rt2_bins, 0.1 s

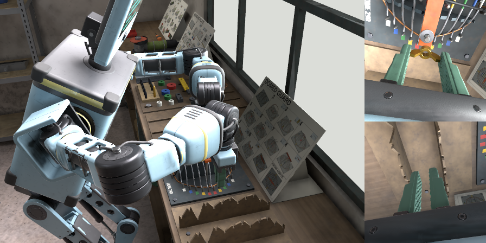R 485 -245 196, 0 0 -100, -30 95 0, 13. L 449 -36 155, -1 1 -100, 95 31 -1, 40. Base. Camera 464 -1029 868, -8 85 -52, 100 8 -4

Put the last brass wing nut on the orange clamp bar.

0 128 128 128 128 128 128 225 127 130 127 128 128 128 184 128 128 128
